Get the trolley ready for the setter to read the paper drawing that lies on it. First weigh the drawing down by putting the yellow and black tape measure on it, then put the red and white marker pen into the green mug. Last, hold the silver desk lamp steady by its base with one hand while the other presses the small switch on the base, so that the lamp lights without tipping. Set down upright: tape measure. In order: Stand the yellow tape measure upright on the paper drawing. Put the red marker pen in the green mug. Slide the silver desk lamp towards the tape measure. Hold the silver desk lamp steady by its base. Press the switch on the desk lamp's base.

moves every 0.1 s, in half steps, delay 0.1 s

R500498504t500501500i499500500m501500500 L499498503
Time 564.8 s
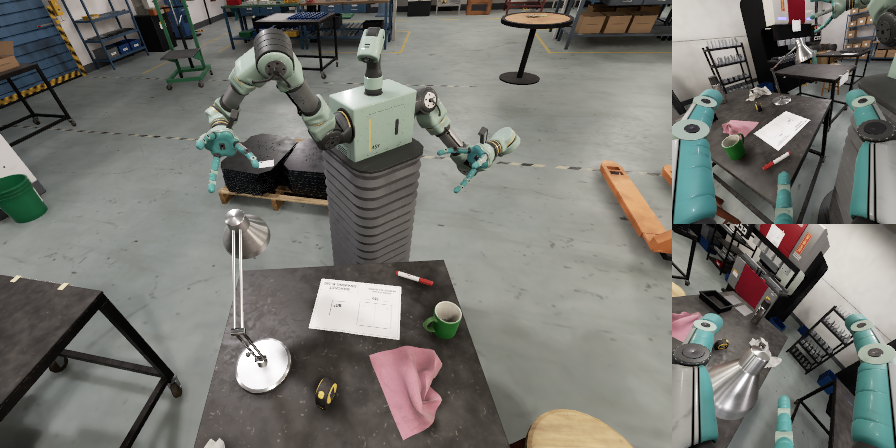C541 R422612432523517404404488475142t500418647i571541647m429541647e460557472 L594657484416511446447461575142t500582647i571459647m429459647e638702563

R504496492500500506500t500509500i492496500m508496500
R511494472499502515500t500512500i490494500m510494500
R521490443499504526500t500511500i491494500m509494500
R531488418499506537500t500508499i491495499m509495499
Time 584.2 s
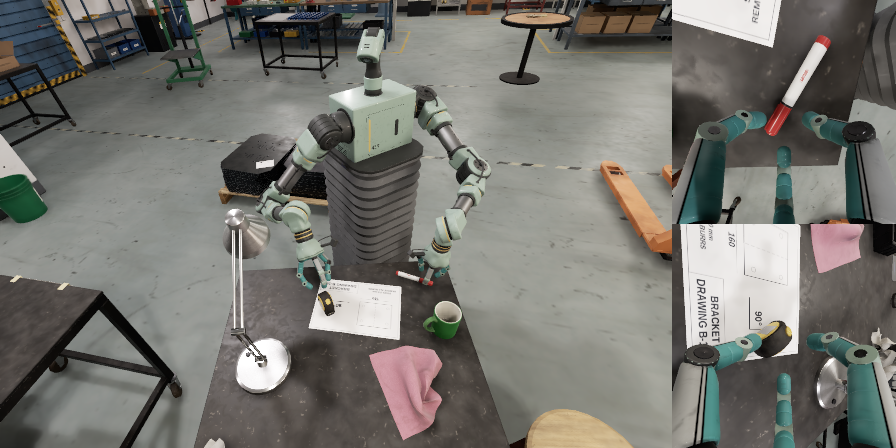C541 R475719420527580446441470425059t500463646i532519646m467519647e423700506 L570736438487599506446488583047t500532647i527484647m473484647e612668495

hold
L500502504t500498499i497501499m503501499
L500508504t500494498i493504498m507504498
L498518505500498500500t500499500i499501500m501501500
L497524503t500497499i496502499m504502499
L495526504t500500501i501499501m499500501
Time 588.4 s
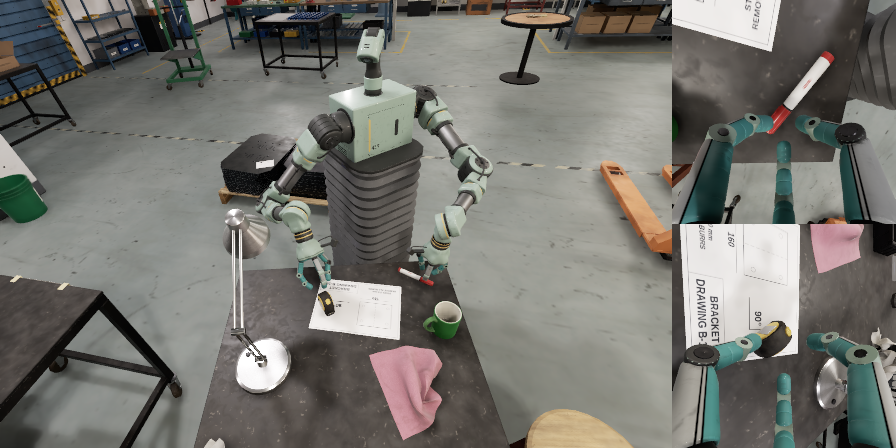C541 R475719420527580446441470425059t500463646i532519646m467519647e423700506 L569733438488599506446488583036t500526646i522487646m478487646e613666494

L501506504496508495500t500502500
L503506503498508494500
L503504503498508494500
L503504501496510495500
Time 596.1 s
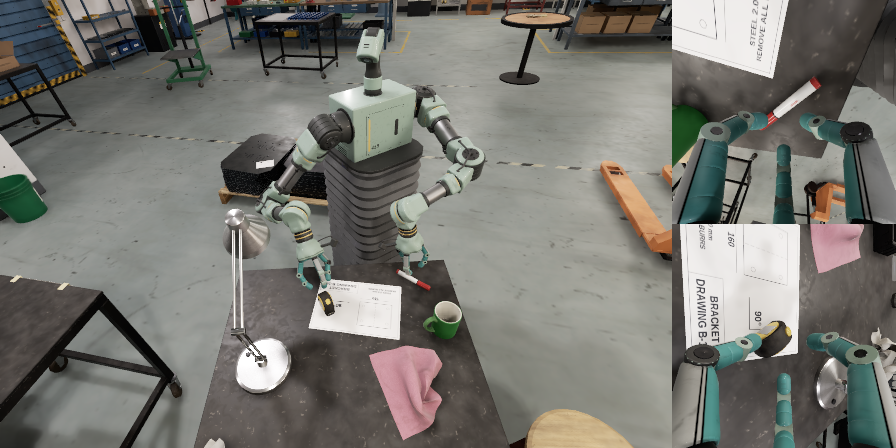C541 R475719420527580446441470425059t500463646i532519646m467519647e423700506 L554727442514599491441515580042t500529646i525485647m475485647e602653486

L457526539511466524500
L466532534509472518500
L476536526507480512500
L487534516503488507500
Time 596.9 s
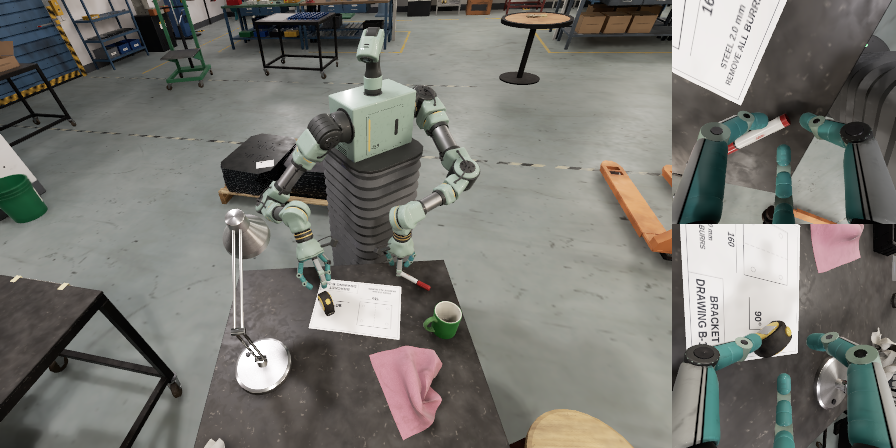C541 R475719420527580446441470425059t500463646i532519646m467519647e424700506 L545737449500600500424500565042t500529646i525485647m475485647e602666490

hold
L500504504t500499500i499501500m502501499
L500510504t500496499i495503498m506504498
L498518505500498500500t500500501i500501500m501501500
L498524505t500497499i496502499m504503499
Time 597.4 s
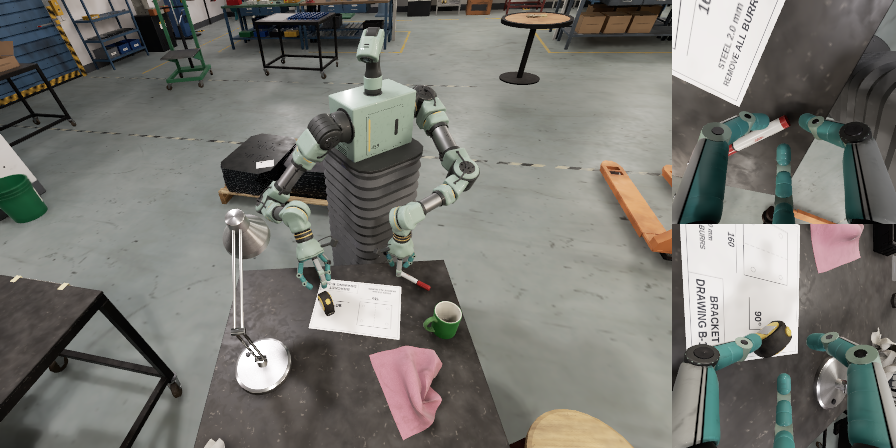C541 R475719420527580446441470425059t500463646i532519646m467519647e424700506 L545738449500600500424500565037t500527646i523487646m478487646e602667490

L498526505t500499501i499500501m500500501
L499524503t500497499i497501499m503502499
L499516503t500499501i500500501m499499501
L501510502
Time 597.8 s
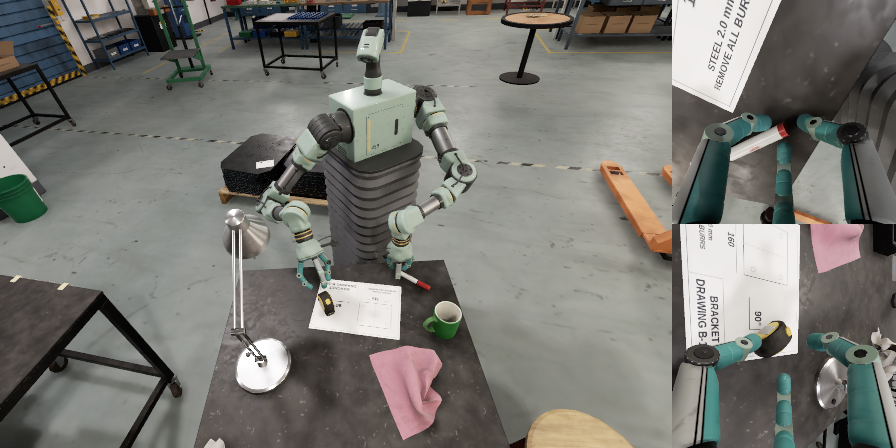C541 R475719420527580446441470425059t500463646i532519646m467519647e424700506 L545743450500600500423500564033t500525646i521488646m479488646e600669491

hold
Lt500501500
Lt500495500i496503500m504503500
hold
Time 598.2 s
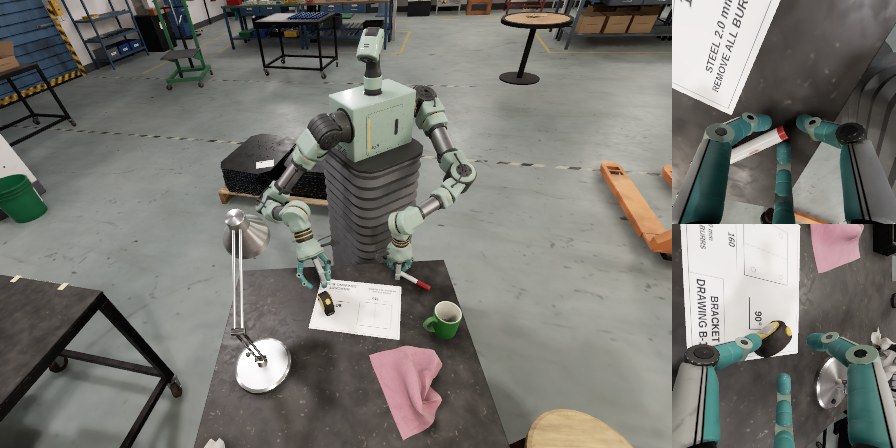C541 R475719420527580446441470425059t500463646i532519646m467519647e424700506 L545743450500600500423500564034t500525647i522487646m479488646e600670491

hold
Lt500495500i496502500m504502500
L501502504500500500500t500495500i496502500m504502500
Lt500498499i498501499m502501499
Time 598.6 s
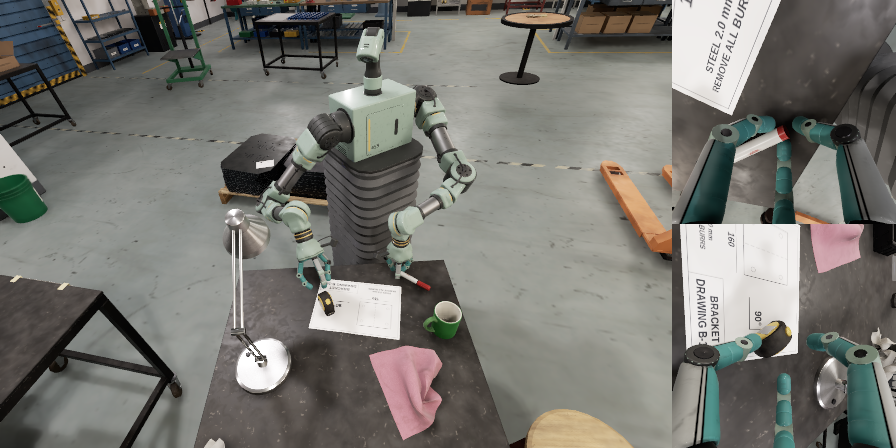C541 R475719420527580446441470425059t500463646i532519646m467519647e424700506 L545743450500600500423500564023t500519647i517490646m483491646e600670491

Lt500495498i494504497m506504497
Li493504497m507504497
hold
L501496504
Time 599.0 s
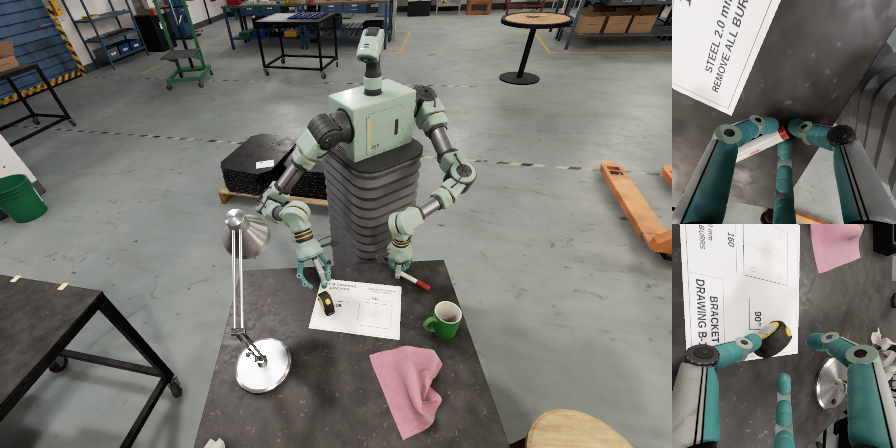C541 R475719420527580446441470425059t500463646i532519646m467519647e424700506 L545743449500600500423500564014t500514645i515493645m486493645e600670491

L501488504
L503476501
L504462500e507486495
L506452498
L504452500
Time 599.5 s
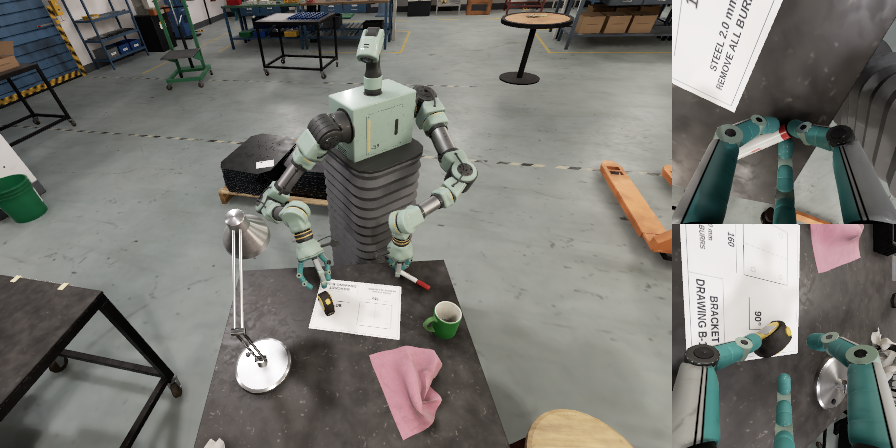C541 R475719420527580446441470425059t500463646i532519646m467519647e424700506 L545741449500600500423500564014t500513645i515494646m486494646e601668491

L504460500
L503472501
hold
L503492501
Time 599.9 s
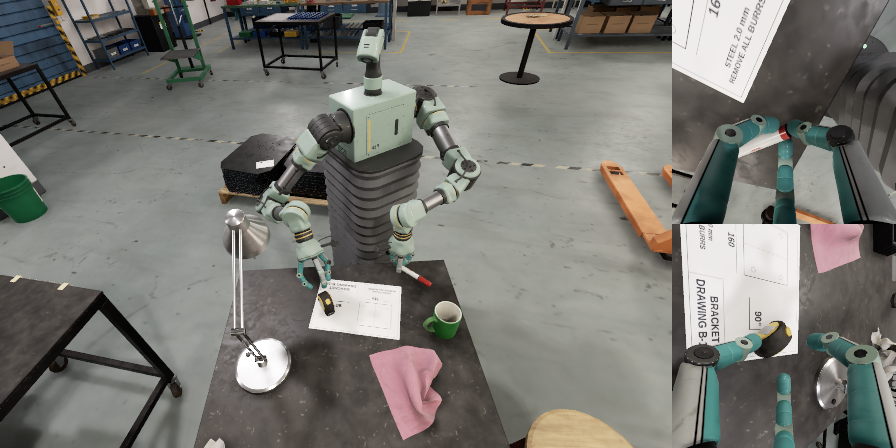C541 R475719420527580446441470425059t500463646i532519646m467519647e423700506 L546734449500600500423500564014t500513645i515494646m486494646e602665490

hold
hold
hold
L503488497499496503500
L505478492500492506500
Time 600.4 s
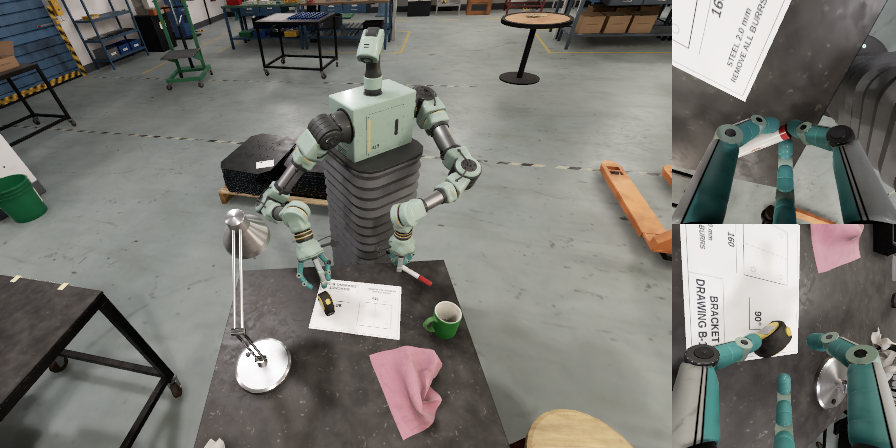C541 R475719420527580446441470425059t500463646i532519646m467519647e423700506 L546734449500600500423500564014t500513645i515494646m486494646e602664490

L508456480499486513500
L511438472499478520500
L515418460496472525500
L519406453496466529500
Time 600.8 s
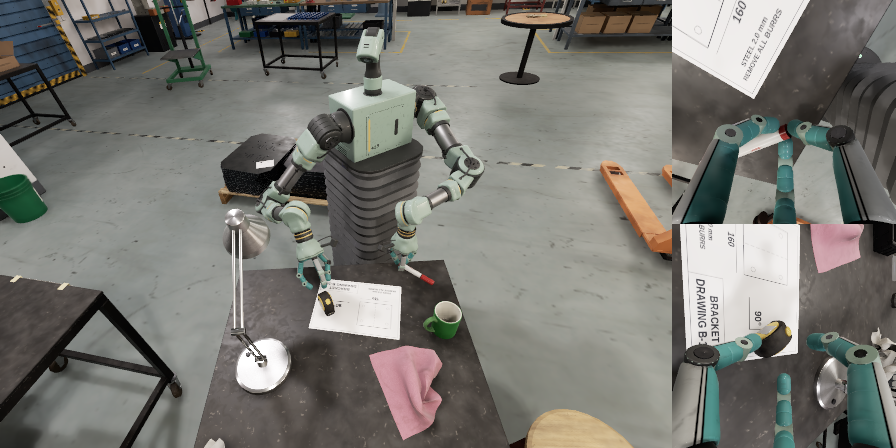C541 R475719420527580446441470425059t500463646i532519646m467519647e423700506 L547728446494600500419496559014t500513645i515494646m486494646e605663490

L521400447497464531500e532482505
L521400447497462531500
L521408447497462533500
L519416448495462534500
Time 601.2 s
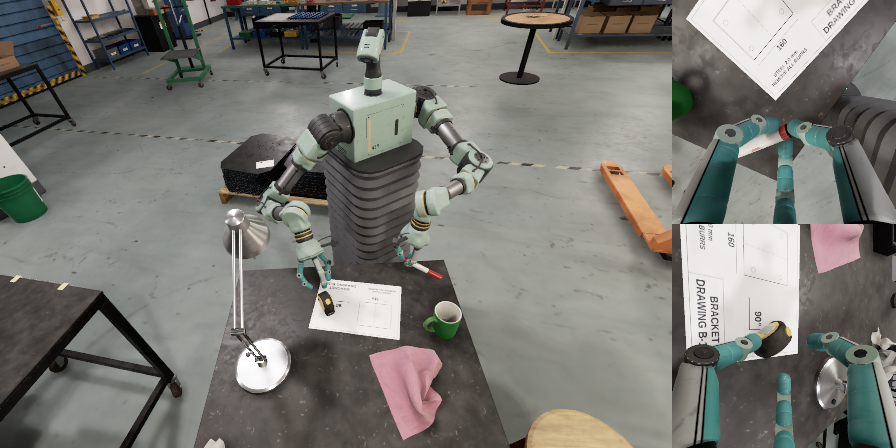C541 R475719420527580446441470425059t500463646i532519646m467519647e423700506 L549713437478597495411482542014t500513645i515494646m486494646e611659491

L519426448495462534500
L519434448495462532500
L519442448495462532500
L521446447497462531500
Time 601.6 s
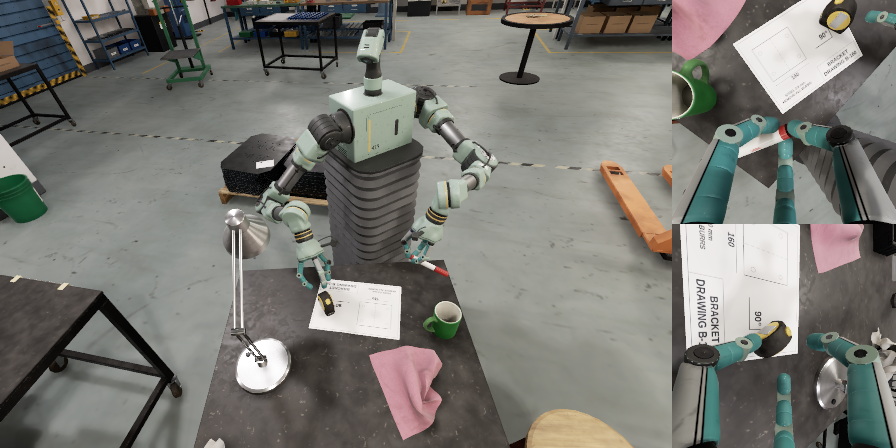C541 R475719420527580446441470425059t500463646i532519646m467519647e423700505 L552700428462592487409466523014t500513645i515494646m486494646e615659492

L519450448495462534500
L519456448495462534500e494524507
L518464451495462534500e490532508
L520472450497462531500
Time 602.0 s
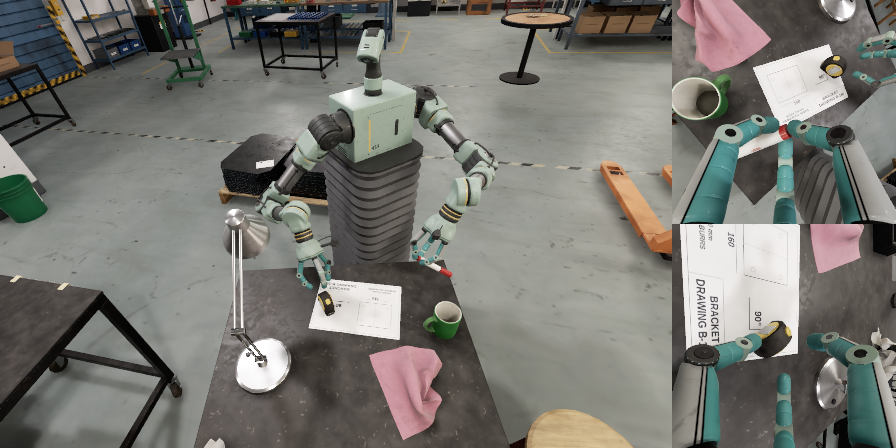C541 R475719420527580446441470425059t500463646i532519646m467519647e423700506 L554692418450583475414450504014t500513645i515494646m486494646e616661493

L518478451497462531500
L519480448495460532500
L518484446495460532500
L521486441495460532500
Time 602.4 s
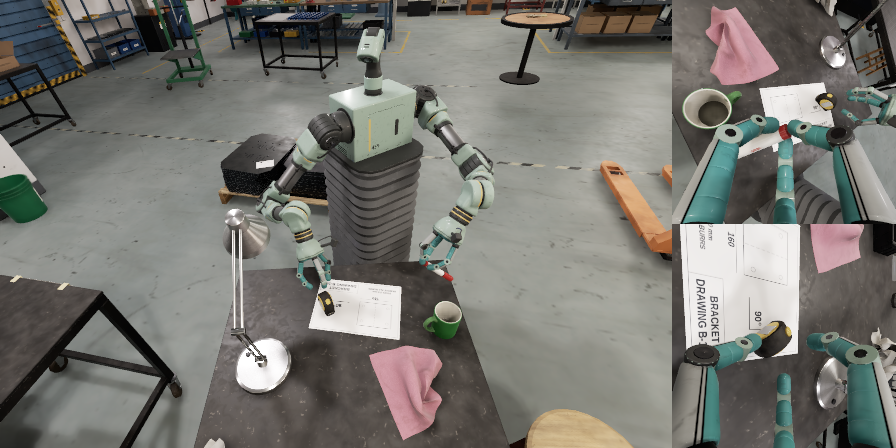C541 R475719420527580446441470425059t500463646i532519646m467519647e424700506 L557688409443573462425435488014t500513645i515494646m486494646e614666495

L521492437495462532500
L522496432495462532500
L522502428495462534500
L522502426495462532500
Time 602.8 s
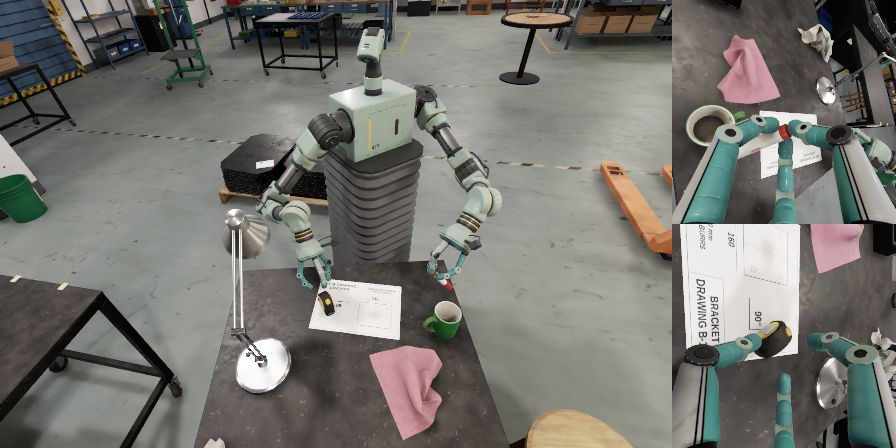C541 R475719420527580446441470425059t500463646i532519646m467519647e424700506 L561686398440561448443422475014t500513645i515494646m486494646e610670495

L521504430496464529500
L518502440496468525500
L516502456497476520500
L510500471497482514500
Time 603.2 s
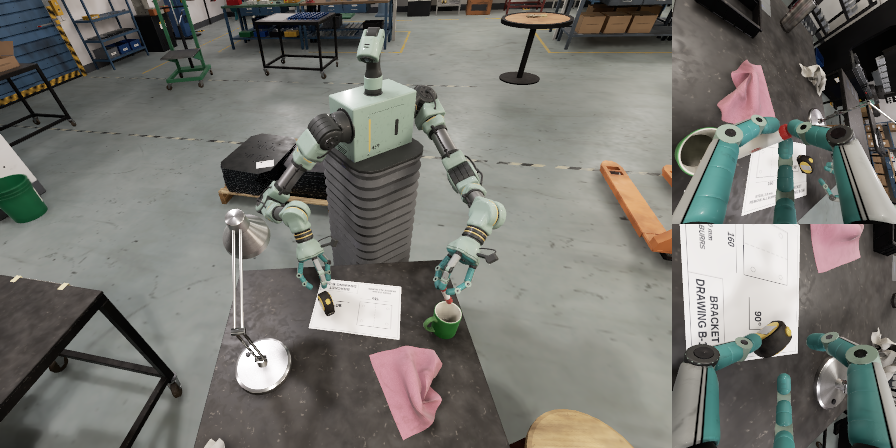C541 R475719420527580446441470425059t500463646i532519646m467519647e424700506 L564687385443550435463413466014t500513645i515494646m486494646e603671493

hold
hold
hold
hold
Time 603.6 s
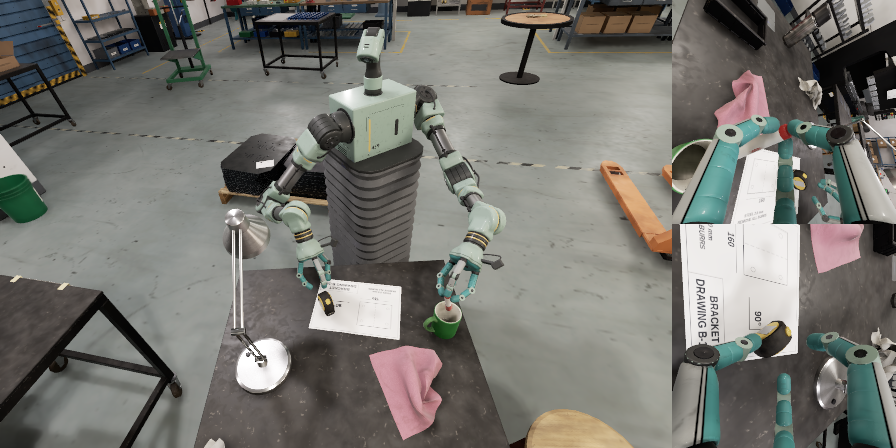C541 R475719420527580446441470425059t500463646i532519646m467519647e424700506 L565687381445546430471411465014t500513645i515494646m486494646e600671492

hold
hold
hold
L500494504
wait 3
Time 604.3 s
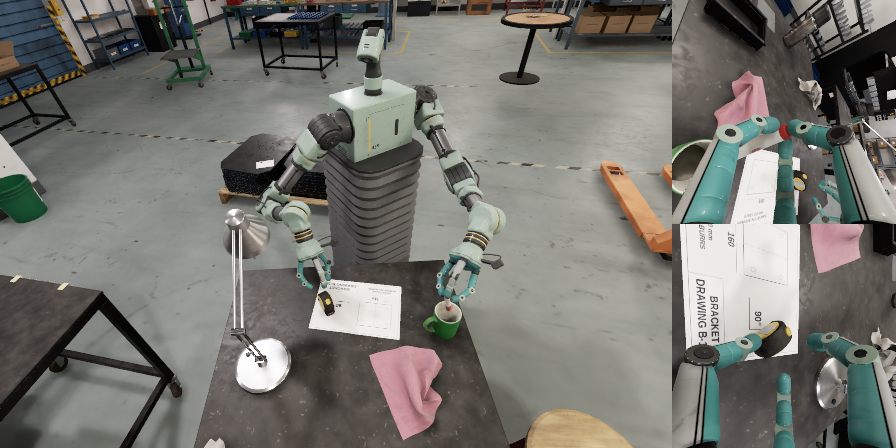C541 R475719420527580446441470425059t500463646i532519646m467519647e424700506 L565687381445545430471411465014t500513645i515494646m486494646e600671492

L502504506
L504514505
L507534506
L507552508e485518506
L509570512e482526509
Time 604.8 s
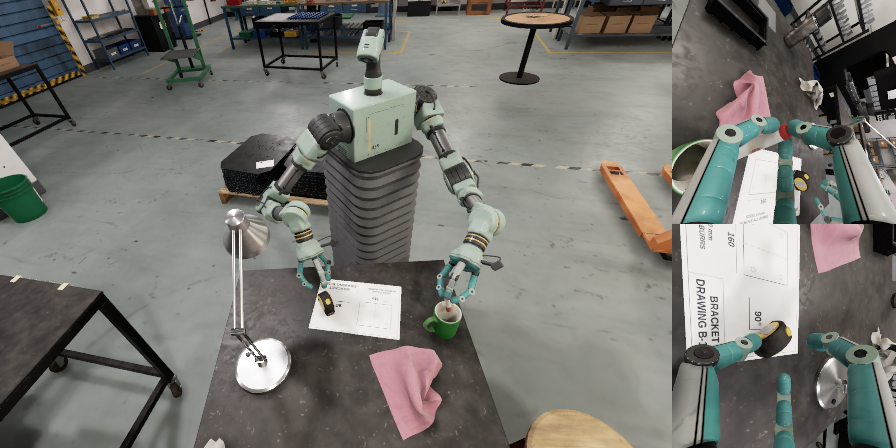C541 R475719420527580446441470425059t500463646i532519646m467519647e424700506 L566689381445546430471411465014t500513645i515494646m486494646e600672492

L509580514
L510580515
L508576516
L507562514
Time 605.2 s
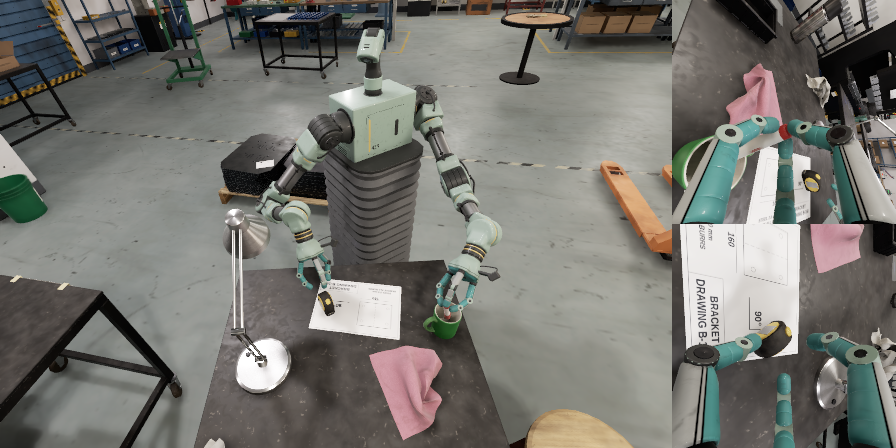C541 R475719420527580446441470425059t500463646i532519646m467519647e423700506 L567702382445545430471411465014t500513645i515494646m486494646e598677494

L507548512
L505530509
L503518507
Lt500502500i497499499m503499499
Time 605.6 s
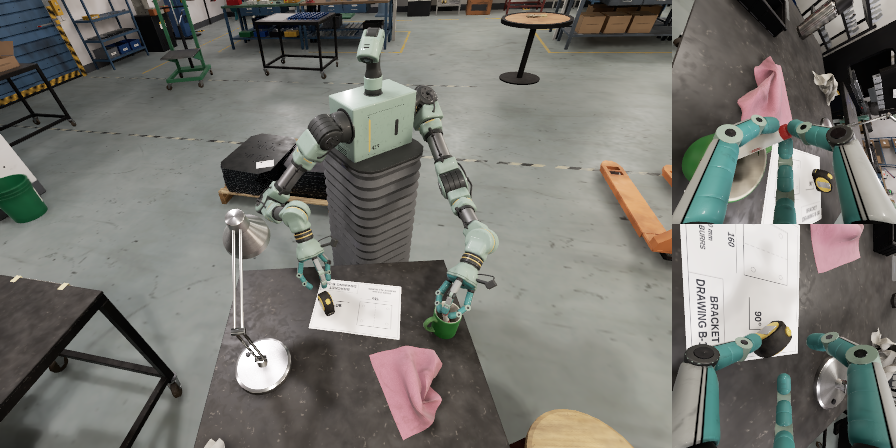C541 R475719420527580446441470425059t500463646i532519646m467519647e423700506 L568712383445545430471411465014t500513645i515494646m486494646e597679495

Lt500507501i502497500m498496500
Lt500510502i506495501m494494501
Li506495501m494495501
Lt500505501
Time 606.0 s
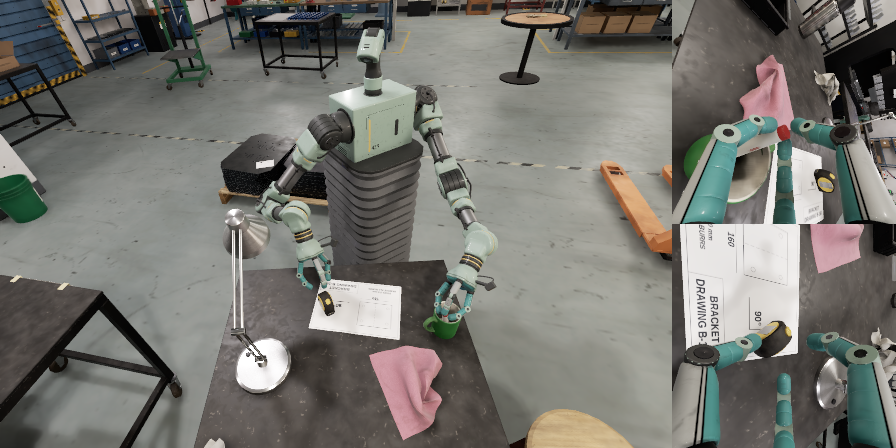C541 R475719420527580446441470425059t500463646i532519646m467519647e423700506 L568713383445545430471411465022t500519646i517491646m484491646e596679495

hold
hold
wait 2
Rt500503501i499500501m501500501
Rt500518503i494498503m500500504
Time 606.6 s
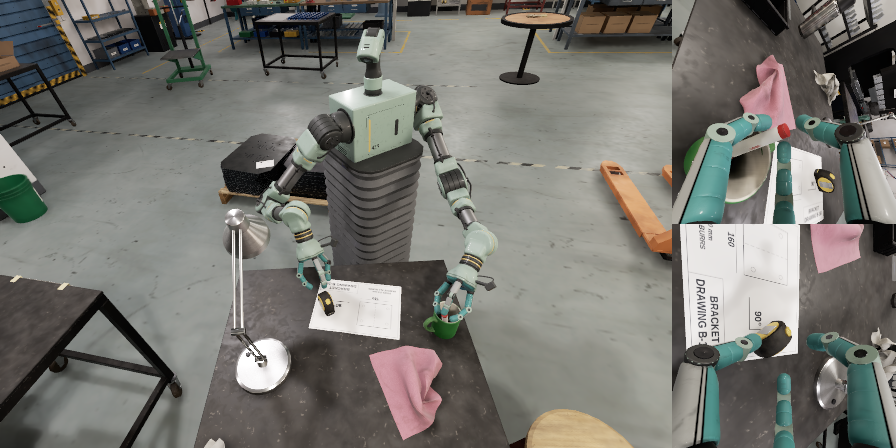C541 R475719420527580446441470425059t500463646i532519646m467519647e423700506 L568713383445546430471411465032t500524647i521488647m479488647e596679495

Rt500540500i487496508m511493507
Rt500557490i483494508m516490507
Rt500553482i484494505m515491505
hold
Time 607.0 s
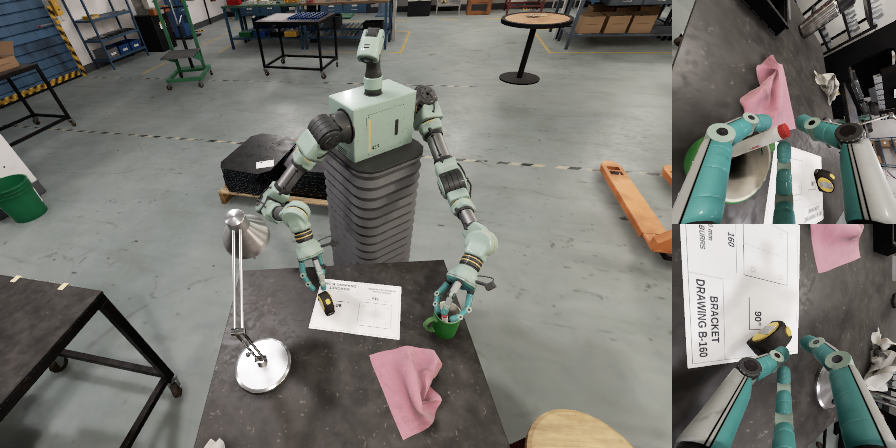C541 R475719420527580446441470425026t500509646i522516655m476514655e423700506 L568713383445545430471411465032t500524647i521488647m479488647e596679495

Rt500517488m504497500
Rt500505496m503498499
Rt500495503i491493491m505497492
Rt500478514i497495476m506497476
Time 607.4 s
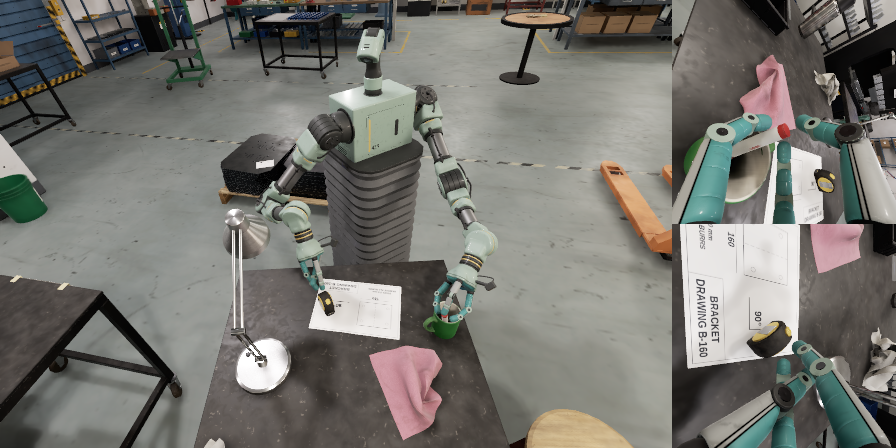C541 R475719420527580446441470425030t500533631i513512655m483509655e423700506 L568713383445546430471411465032t500524647i521488647m479488647e596679495

Rt500473514i504498460m500500459
Rt500474511i510503465m495503464
Rt500479509
Rt500487506i501503486m498504487
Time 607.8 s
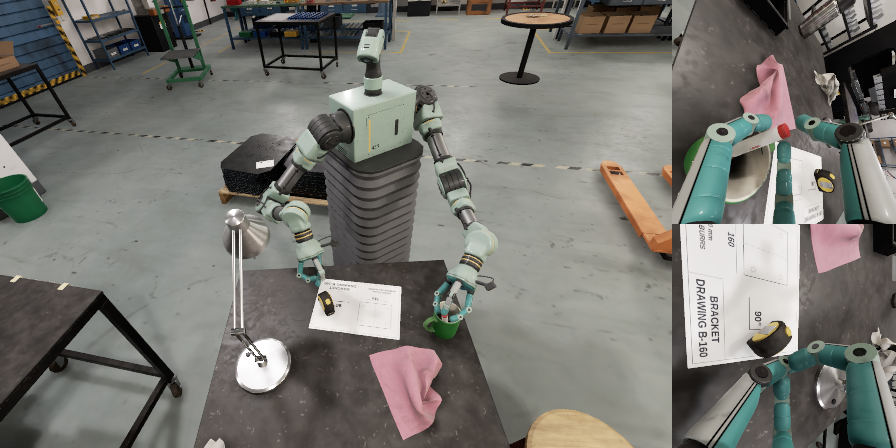C541 R475719420527580446441470425010t500508644i514507617m486507617e423700506 L568713383445546430471411465032t500524647i521488647m479488647e596679495

Rt500496501i502502494
Ri502501497
R489500506499496503500 L503494507t500501500i501499500m499499500
R469506514499490509500 L504490511
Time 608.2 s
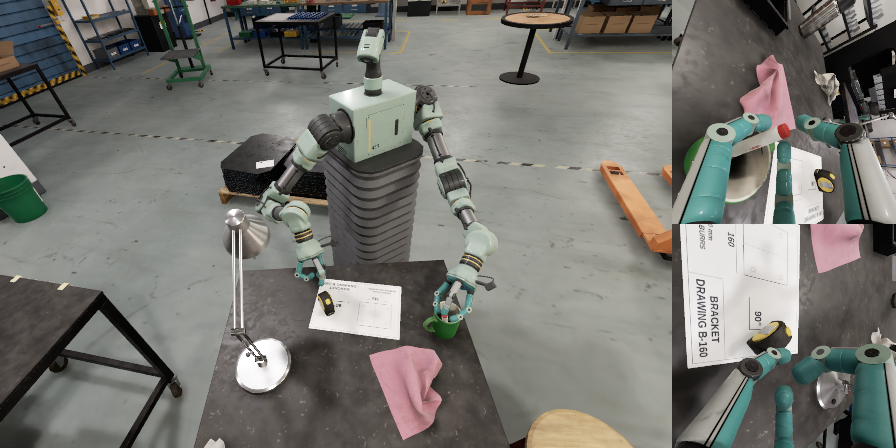C541 R475719420527580446441470425009t500500646i516509608m484509609e423700506 L568713383445545430471411465032t500524647i521488647m479488647e596679495

R440514522499480515500 L511482519t500501500
R415522529498472522500 L517472528t500501500
R397530528498464524500e463466556 L518464538
R393534516498458524500e467468544 L510462545
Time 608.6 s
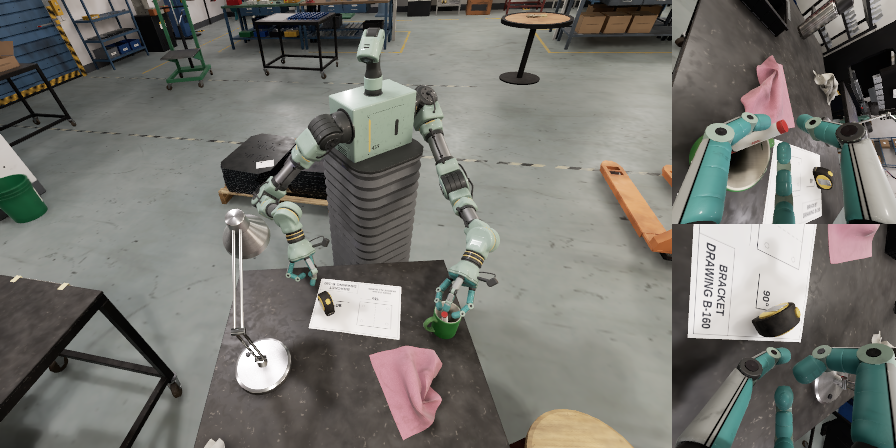C541 R465722423526582449452465420010t500500646i517509609m483509609e419697511 L570710386445546430471411465035t500525647i522487647m478487647e599682498

R395536499499456522500 L491466550503502501500
R402536479500454517500 L466476553504504500500e509534529
R410536463501452515500 L442486551506506498500e493534526
R416534452500452513500 L423494550506506498500
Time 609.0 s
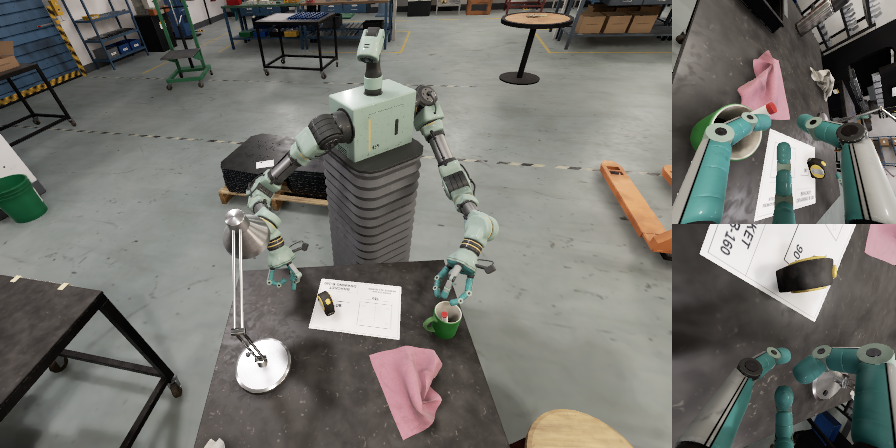C541 R449728423529585455478461411010t500500646i517509609m483509609e414692517 L568706394444547431471412464035t500526647i522487647m478487647e604688503

R425532447498452511500 L410502546503506497500
R432526449496452512500 L406510539504506499500
R441520456493452515500e501486434 L402518530502506499500
R451514465490454519500e505492445 L402526517502506499500e462506495
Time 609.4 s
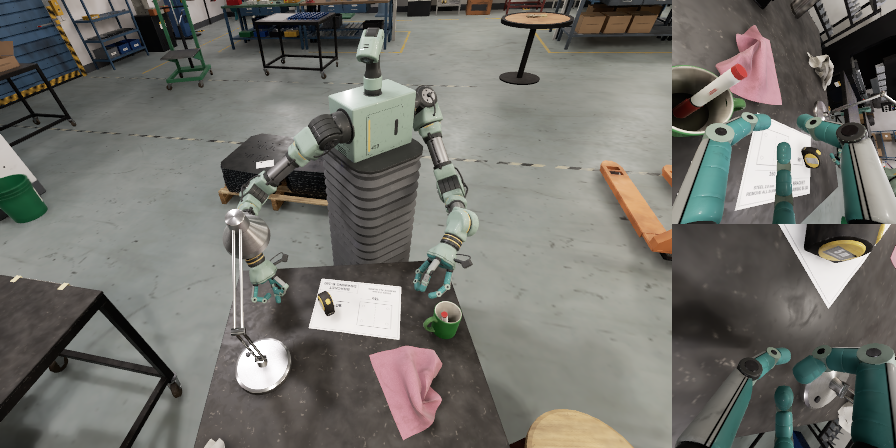C541 R436734414535586464505460409010t500500646i517509609m483509609e411687508 L554707400443549434468413463035t500526647i522487647m478487647e600693507

R459510470486456520500e509500456 L404530512e470496488
R466506476484458519500 L413530507500504500500e471492485
R469502480482458520500 L429524505500504500500e470494488
R472500483480458520500 L448518504e473496491
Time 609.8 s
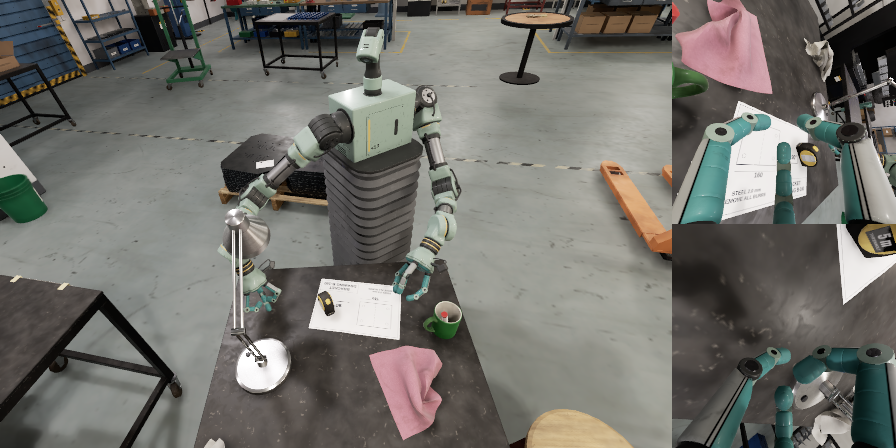C541 R429737409535587466532455417010t500500646i517509609m483509609e412686500 L538712402442550436467413463035t500526647i522487647m478487647e595694506

R472500483480460520500 L468510506e482496492
R475500484480460520500
R475500484480460520500
R475500484478460521500
